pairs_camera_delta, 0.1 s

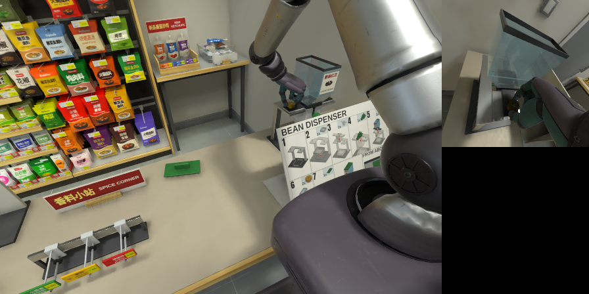R 263 -164 778, 12 68 72, 98 1 -18, 10, tips 12 30 124, 16 66 125, 6 45 63, -10 42 56, -22 42 51. Base. Camera 1419, -6 -77 -63

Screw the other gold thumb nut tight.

position x=-1 y=+0 z=+0 rotation rx=+0.4 ry=+5.4 rz=+4.4 grip=-10 thumb thumb_x=+12 thumb_y=+30 thumb_z=-13 index index_x=+4 index_y=-28 index_z=-12 middle middle_x=+0 middle_y=+0 middle_z=+0 ring ring_x=+0 ring_y=+1 ring_z=-1 little little_x=+1 little_y=-1 little_z=+1 | base forward=+0 left=+0 turn_left=+0.0
